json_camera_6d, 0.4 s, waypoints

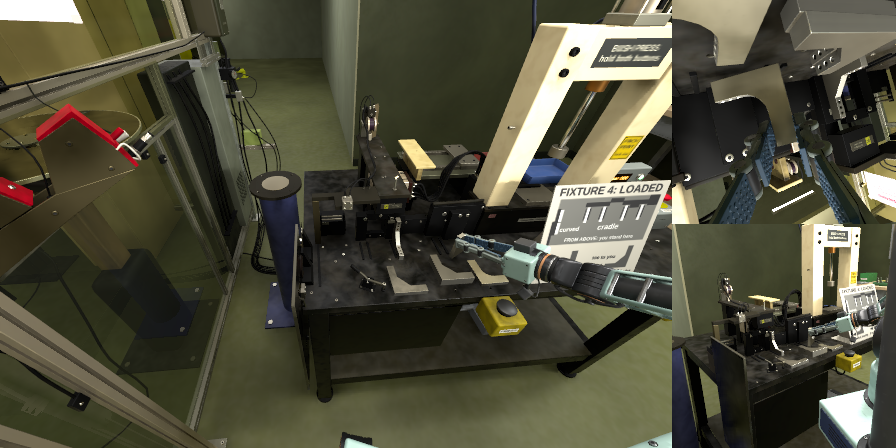R 375 52 750, -54 -24 81, -82 37 -44, 23. Base. Camera 610, 0 -76 -65
{"arm": {"position": [0.375, 0.052, 0.750], "rotation": [0.193, 0.898, 0.395, -0.820, 0.369, -0.437], "gripper": 0.023}, "base": [0.000, 0.000, 0.000]}

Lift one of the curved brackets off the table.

{"arm": {"position": [0.376, 0.061, 0.757], "rotation": [0.186, 0.896, 0.403, -0.820, 0.367, -0.438], "gripper": 0.046}, "base": [0.000, 0.000, 0.000]}
